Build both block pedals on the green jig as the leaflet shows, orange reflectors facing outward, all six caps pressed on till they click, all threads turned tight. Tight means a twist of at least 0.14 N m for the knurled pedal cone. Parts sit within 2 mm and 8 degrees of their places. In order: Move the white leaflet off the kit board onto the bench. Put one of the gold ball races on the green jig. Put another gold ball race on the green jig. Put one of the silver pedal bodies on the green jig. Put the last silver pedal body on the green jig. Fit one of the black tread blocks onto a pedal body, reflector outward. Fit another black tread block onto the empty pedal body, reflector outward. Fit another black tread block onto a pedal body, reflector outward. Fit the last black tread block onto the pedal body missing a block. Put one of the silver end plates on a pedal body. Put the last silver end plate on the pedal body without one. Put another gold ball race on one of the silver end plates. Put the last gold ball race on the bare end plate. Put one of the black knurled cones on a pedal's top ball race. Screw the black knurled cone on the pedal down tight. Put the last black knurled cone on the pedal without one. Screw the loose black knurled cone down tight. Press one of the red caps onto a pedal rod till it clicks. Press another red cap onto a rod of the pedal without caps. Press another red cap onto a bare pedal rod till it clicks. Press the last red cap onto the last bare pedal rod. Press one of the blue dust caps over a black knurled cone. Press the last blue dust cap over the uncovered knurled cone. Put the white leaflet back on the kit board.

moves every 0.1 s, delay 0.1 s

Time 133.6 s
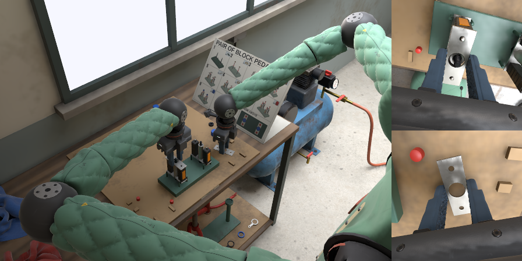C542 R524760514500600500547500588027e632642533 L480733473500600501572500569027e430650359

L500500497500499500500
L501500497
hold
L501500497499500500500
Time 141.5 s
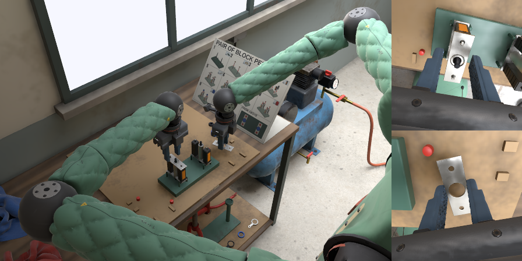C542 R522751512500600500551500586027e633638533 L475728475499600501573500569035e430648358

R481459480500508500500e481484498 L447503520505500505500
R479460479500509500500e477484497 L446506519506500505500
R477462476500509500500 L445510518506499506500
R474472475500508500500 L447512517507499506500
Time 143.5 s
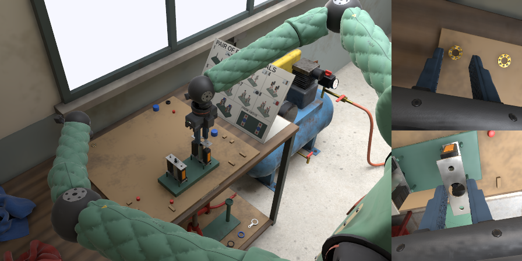C542 R502727494500600500570500571027e615626530 L381752505469589532572500570035e437668370

hold
R499498499 L498506501500500501500
R498498499500499500500 L496513503
R498500499e490503499 L497515504
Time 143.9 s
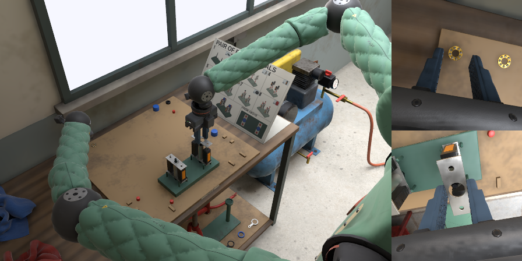C542 R502727494500600500570500571027e615626530 L381753506468589532572500570035e438668371

R499502498e490503499 L497512504
R500505498 L497506502
R501509498 L499503500500500500465
R500508498
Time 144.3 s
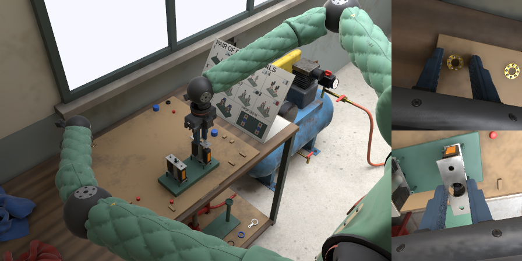C542 R501730494500600500569500572027e613627530 L379759508468589532572500570035e442673376

R500505498
hold
hold
hold
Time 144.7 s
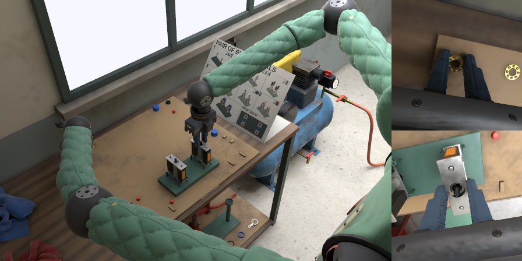C542 R501732494500600500569500572027e613628530 L379759508468589532572500570019e442673376

hold
R500499499
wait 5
R501498498
hold
R500498498
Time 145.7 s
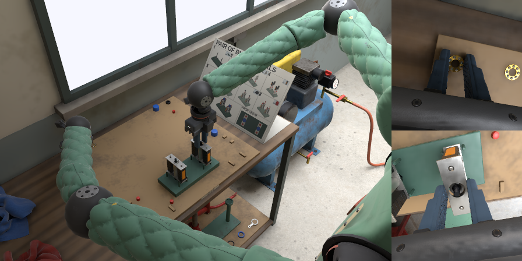C542 R501732494500600500569500572027e613628530 L379759508468589532572500570019e442673376

hold
hold
R501500498
R501502498
R500502498
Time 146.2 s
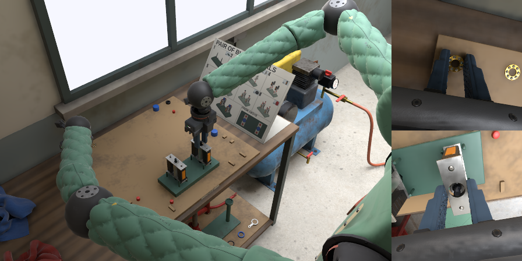C542 R501732493500600500569500572027e613628530 L379759508468589532572500570019e442673376

R500502498500500499500
hold
hold
R500502499500498500500
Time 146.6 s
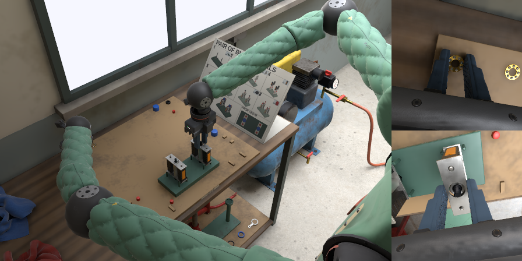C542 R501733493500600500570500572027e612628530 L379759508468589532572500570019e442673376

R500502499500497500500
R500502498
R499499497
R500499496500502500500
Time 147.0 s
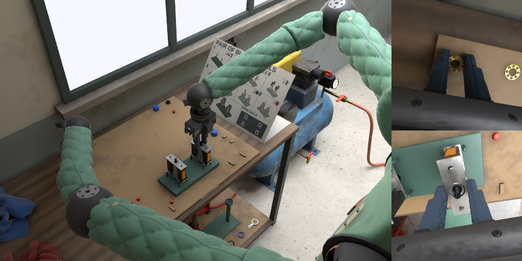C542 R501733493500600501568499573027e612629530 L379759508468589532572500570019e442673376

R501499496500505500500
R502499497
R502499498
R501499499499497500500e493503499
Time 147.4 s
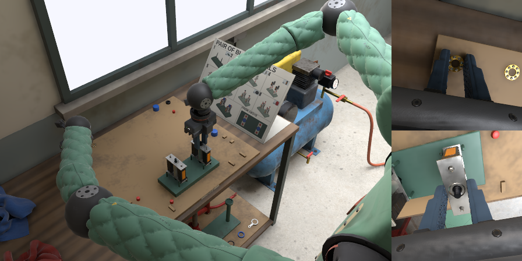C542 R501733493500600501571499570027e612629530 L379759508469589532572500570019e442673376

R500499499499495500500
R499499499500499500500
R499499498500504500500
R500499498500502500500
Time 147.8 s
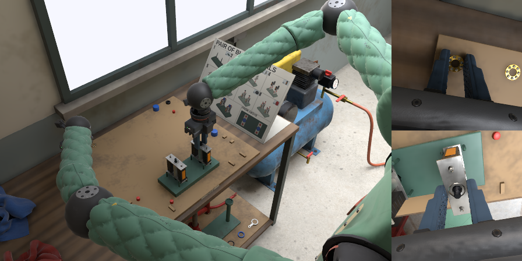C542 R501733493500600500569500572027e612628530 L379759508468589532572500570019e442673376

R501499498500499500500
hold
R500499498500499500500
hold
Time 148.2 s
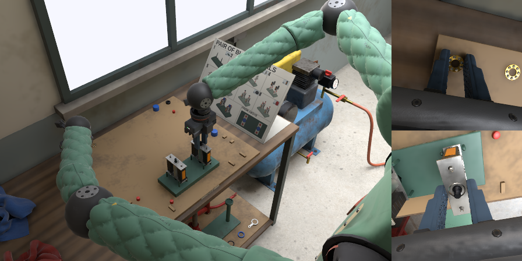C542 R501733493500600500570500572027e612628530 L379759508468589532572500570019e442673376

hold
R500499498500500500510
R500499498500500500508
hold
hold
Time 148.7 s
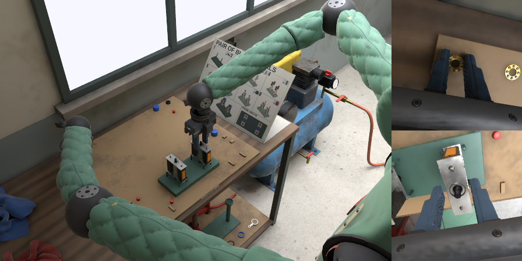C542 R501734493500600500569500572035e612628530 L379759508468589532572500570019e442673376

R500493500 L504492496
R498484503 L509479491
R491482514501499501500 L520470489
R481490531502498504500e491503499 L534469488
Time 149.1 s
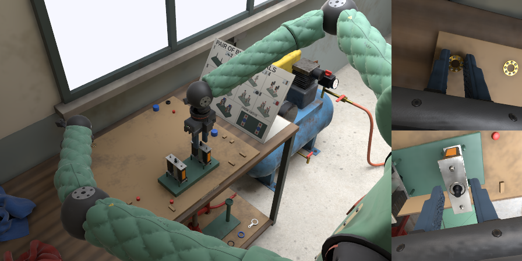C542 R500731494500600500569500572035e612627530 L380756507468589532572501570019e439670373

R475499544504497506500e488507499 L546476491500500500500
R474505550505496506500e488514500 L551481494
R475508552505496507500e487517500 L554486494
R477509554505496508500e489516500 L555486495
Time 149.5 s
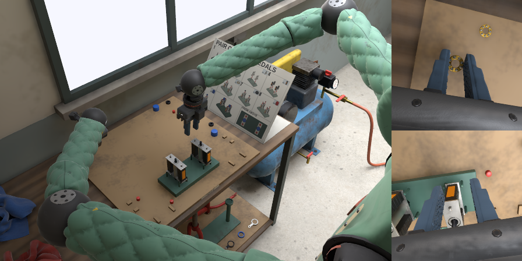C542 R489731514492600505565501576035e611630530 L401745503467589533572501570019e432660363

R481507554506495508500 L555487494
R485507555507495508500 L556486494
R488507557507496509500 L557486494e504493509
R490507556507496508500 L555488494
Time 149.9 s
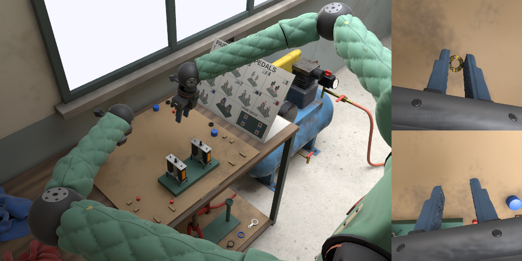C542 R482734534482598511561502580035e611634530 L421741502468589533572501570019e431656361

R491508556507495508500 L555487493
R489510555507496508500e490524499 L555488493
R488510554507496507500e482524498 L554486493
R486511553506496506500e478527497 L554487492
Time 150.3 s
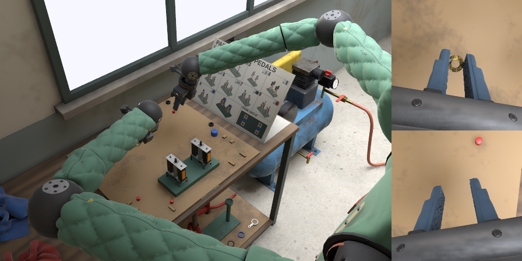C542 R477738559470594517555502583035e611640531 L445736500468589533572501570019e432652363

R484513552505497506500e471530495 L554485492
R483516549505498505500 L554485493
R483519541 L555486493
R486520529 L554486493
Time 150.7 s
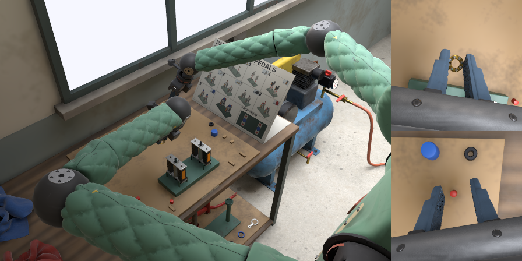C542 R470745581462590522551501586035e604649529 L468731497468589533572501570019e434649368

R490515515 L553487493
L553488493501500500500
R500498500 L545491494
L531498495
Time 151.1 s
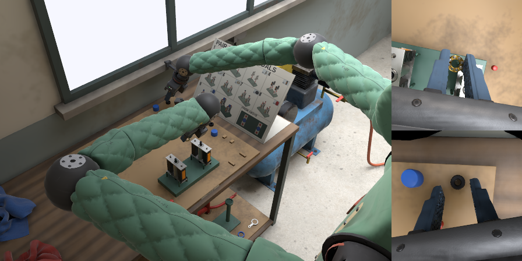C542 R465751590461589523551500586035e596657527 L494725495468589533572500570019e440647378

L516502497
R499499498 L506502498
hold
hold
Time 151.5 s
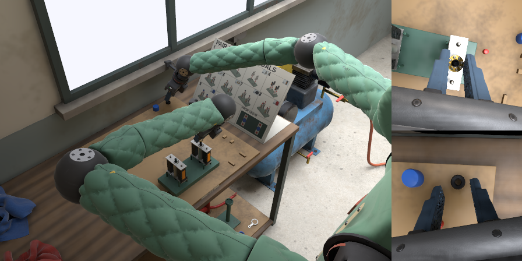C542 R465751589461589523551500586035e596657527 L500726494468589533572500570019e441647380

hold
L502498499
L503499499499500499500
L502501499
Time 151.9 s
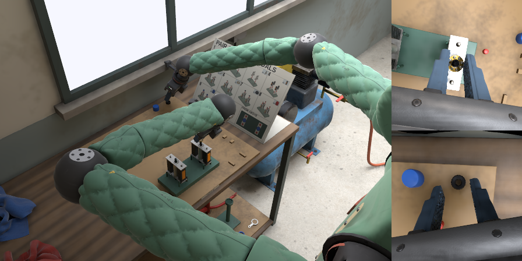C542 R465752589461589523551500586035e596657527 L500726495468589533572500570019e441647380

L501503499
L501504499
L501505499
L501507499
